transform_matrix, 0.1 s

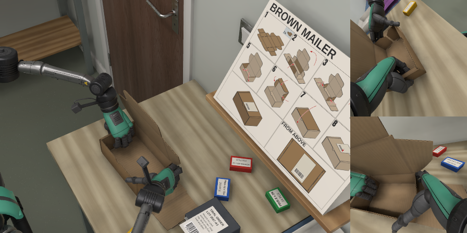R 536 -100 850, -10 77 -63, 99 0 -16, 96, tips 22 -32 111, 20 126 110, 5 126 112, -12 121 113, -28 117 92. L 506 86 826, -2 19 -98, -11 97 19, 4, tips 16 -37 123, 21 -55 122, 4 -57 122, -12 -57 120, -27 -58 109. Base. Camera 153 -888 2083, 34 57 -74, 85 -52 -1
right matrix: 0.126 0.987 -0.103 0.536 0.637 -0.001 0.771 -0.100 0.760 -0.162 -0.629 0.850; gripper: 0.096; thumb: 0.022 -0.032 0.111; index: 0.020 0.126 0.110; middle: 0.005 0.126 0.112; ring: -0.012 0.121 0.113; little: -0.028 0.117 0.092
left matrix: -0.994 -0.112 -0.017 0.506 -0.113 0.974 0.194 0.086 -0.006 0.194 -0.981 0.826; gripper: 0.004; thumb: 0.016 -0.037 0.123; index: 0.021 -0.055 0.122; middle: 0.004 -0.057 0.122; ring: -0.012 -0.057 0.120; little: -0.027 -0.058 0.109
base: 0.000 0.000 0.000

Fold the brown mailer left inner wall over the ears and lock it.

right matrix: 0.112 0.989 -0.095 0.536 0.640 0.001 0.768 -0.099 0.760 -0.146 -0.633 0.842; thumb: 0.015 -0.031 0.111; index: 0.021 0.123 0.112; middle: 0.004 0.126 0.112
left matrix: -0.994 -0.109 -0.031 0.507 -0.113 0.961 0.252 0.088 0.002 0.254 -0.967 0.813; gripper: 0.000; thumb: 0.021 -0.073 0.102; index: 0.020 -0.042 0.116; middle: 0.005 -0.051 0.120; ring: -0.012 -0.055 0.119; little: -0.028 -0.059 0.109
